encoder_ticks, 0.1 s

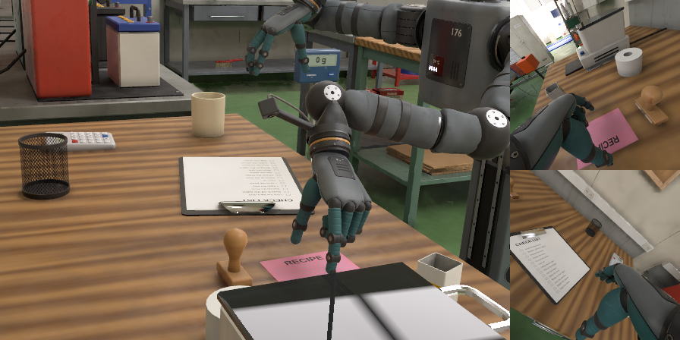R joints 89 58 -60 129 -107 99 -115, 407 -169 190, 0 0 -100, 100 0 0, 96, tips 15 -12 123, 21 106 124, 4 106 125, -13 107 122, -28 104 102. L joints 60 31 -45 66 13 -102 107, 583 349 31, 26 2 -97, 2 -100 -2, 61, tips 15 5 124, 15 -98 125, 6 -44 74, -10 -40 66, -22 -39 60. Torso joints 695. Camera 993 1083 423, -37 -87 -32, -92 38 4
3059,2705,1366,3516,826,3178,735,96,15,-12,123,21,106,124,4,106,125,-13,107,122,-28,104,102,2735,2399,1541,2794,2194,892,3269,61,15,5,124,15,-98,125,6,-44,74,-10,-40,66,-22,-39,60,695

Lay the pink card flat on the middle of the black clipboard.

3059,2704,1366,3516,827,3179,735,96,15,-12,123,21,106,124,4,106,125,-13,107,122,-28,104,102,2731,2395,1540,2790,2190,896,3274,61,15,5,125,15,-98,125,6,-43,75,-10,-40,66,-21,-39,60,695
